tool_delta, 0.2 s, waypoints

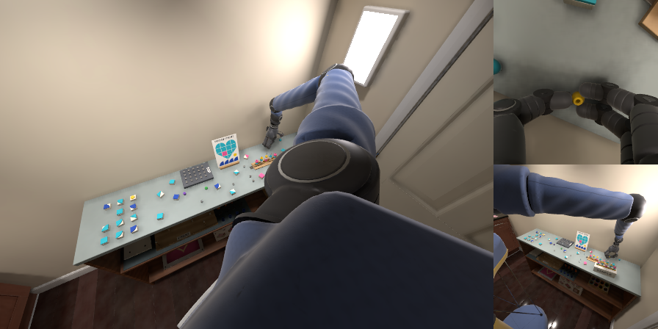R 172 876 975, -8 100 2, -60 -3 -80, 6, tips 0 -16 158, 15 14 159, -15 12 160. Base. Head -58 48. Camera 879, 0 75 66, 100 0 0

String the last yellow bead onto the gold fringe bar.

R511522462499501479497t500501499i500499500m500499499 B500500501
